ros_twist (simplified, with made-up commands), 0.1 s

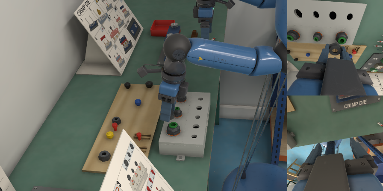R 315 -158 130, 0 0 -100, 0 -100 0, 94. L 390 291 97, 17 -1 -99, 13 99 2, 38. Base. Camera 181 1307 857, 22 -80 -55, -97 -21 -8

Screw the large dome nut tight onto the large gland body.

right_twist: {linear: {x: 0.000, y: 0.000, z: 0.000}, angular: {x: 0.00, y: 0.00, z: 0.00}}
right_gripper: {position: 0.094}
left_twist: {linear: {x: -0.062, y: 0.057, z: -0.014}, angular: {x: -0.06, y: -0.05, z: 0.43}}
left_gripper: {position: 0.000}
cmd_vel: {linear: {x: 0.000, y: 0.000}, angular: {z: 0.00}}
